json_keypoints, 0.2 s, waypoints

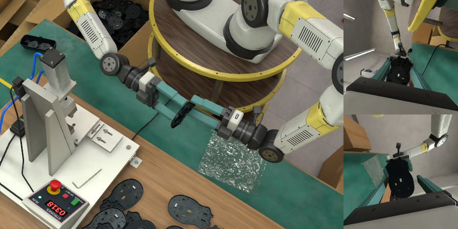R 439 153 150, -8 100 0, 0 0 100, 105. L 397 173 152, 25 -97 -1, 0 1 -100, 66. Camera 918 461 1121, -41 -28 -87, -68 73 8
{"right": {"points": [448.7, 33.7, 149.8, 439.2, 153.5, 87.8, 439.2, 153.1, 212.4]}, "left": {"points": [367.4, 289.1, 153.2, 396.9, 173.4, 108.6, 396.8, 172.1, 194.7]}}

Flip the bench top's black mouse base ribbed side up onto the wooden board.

{"right": {"points": [450.9, 19.8, 149.7, 441.4, 139.6, 87.6, 441.4, 139.3, 212.3]}, "left": {"points": [372.7, 304.0, 160.0, 403.7, 190.6, 113.2, 404.7, 186.2, 193.3]}}
